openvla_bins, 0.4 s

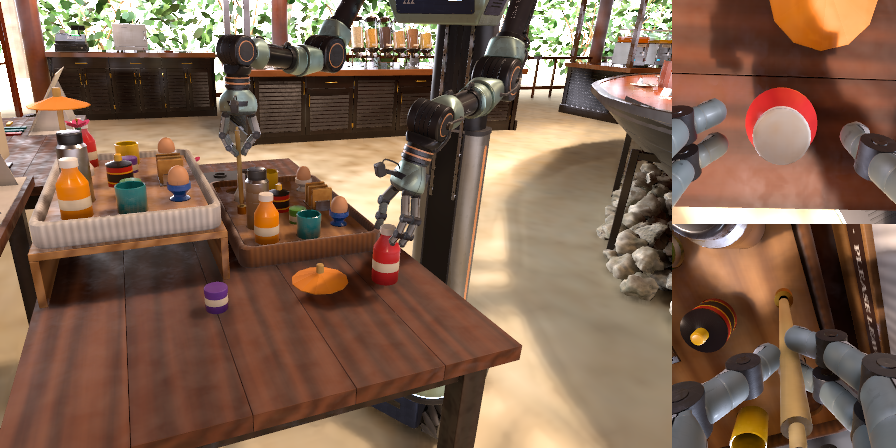R -240 -186 1247, -4 93 37, -99 1 -12, 1, tips 0 -10 145, 12 9 147, -12 7 147. L 108 13 1022, -32 92 25, -36 -36 86, 70, tips 0 44 145, 12 -43 147, -12 -43 147. Base. Camera 1259, 3 -93 -37

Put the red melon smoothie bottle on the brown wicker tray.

128 128 128 128 128 128 0 128 128 128 128 128 128 128 128 128 128 151 137 128 128 128 141 128 128 128 128 128 128 128 128 128 128 128 128
